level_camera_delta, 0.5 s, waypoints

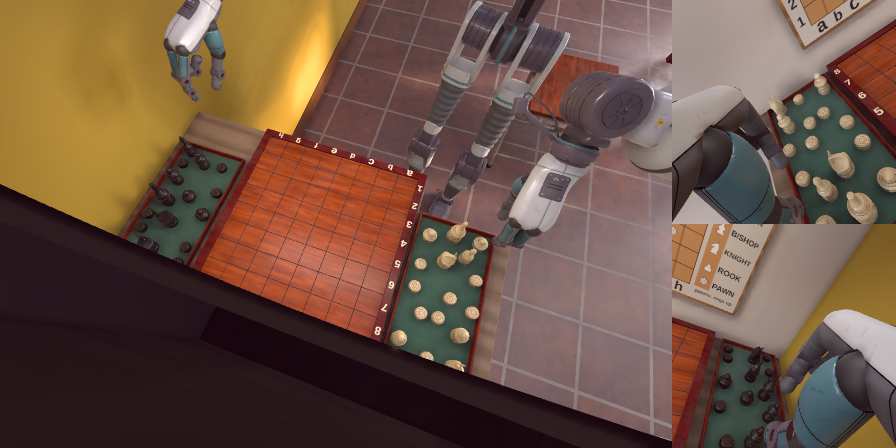R -290 519 532, -12 96 -25, -60 -27 -76, 20, tips 21 30 153, 23 86 154, 9 54 93. L 319 587 233, 0 100 0, 34 0 94, 20, tips 21 -30 153, 23 -87 154, 8 -54 93. Base. Camera 754, -1 93 38, 100 1 0

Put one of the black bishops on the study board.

R478541520516510495501t500500500i500500500m500500500 L500500500500500500501t500500500i500500500m500500500 B500500500
